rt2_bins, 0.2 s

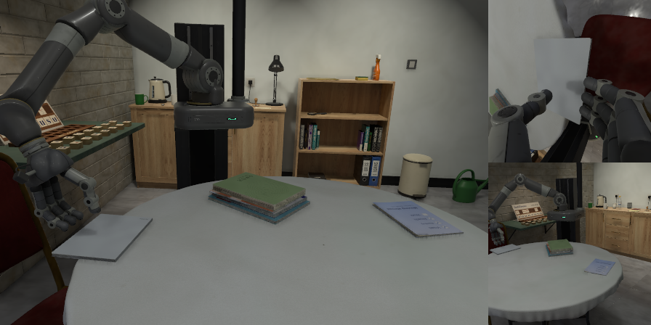R 508 -357 62, 15 47 -87, -29 -82 -49, 53, tips 0 -44 176, 30 33 178, 0 32 178, -30 31 178. Base. Camera 1353 -110 434, -94 20 -29, 20 98 2

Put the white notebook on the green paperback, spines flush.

0 127 123 123 141 123 127 184 128 130 128 128 128 128 128 128 128 128 128 128 128 128 128
